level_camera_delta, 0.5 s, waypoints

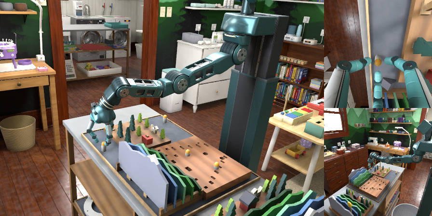R -205 583 1012, 0 100 0, 99 0 11, 37, tips 0 -27 152, 23 13 152, -23 13 152. Base. Camera 645, 3 39 92, 100 -6 0

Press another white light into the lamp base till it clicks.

R500519500t500500500i500500500m500500500 B500500500
